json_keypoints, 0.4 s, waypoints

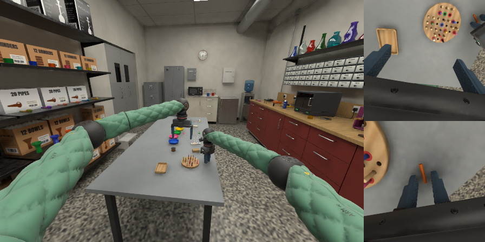R 1039 24 13, 0 0 -100, 82 -58 0, 24. L 968 197 219, 0 0 -100, 0 -100 0, 110. Camera 159 23 575, 94 20 -29, 21 -98 0
{"right": {"points": [1039.6, 24.4, 132.7, 1021.2, 37.0, 12.7, 1057.1, 11.7, 12.6]}, "left": {"points": [968.2, 196.9, 338.6, 968.0, 131.8, 218.7, 967.9, 261.8, 218.6]}}

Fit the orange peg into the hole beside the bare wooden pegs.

{"right": {"points": [1038.6, 23.5, 131.7, 1030.9, 29.3, 11.6, 1047.2, 17.8, 11.7]}, "left": {"points": [968.0, 196.3, 338.8, 967.9, 131.3, 218.8, 967.8, 261.3, 218.9]}}
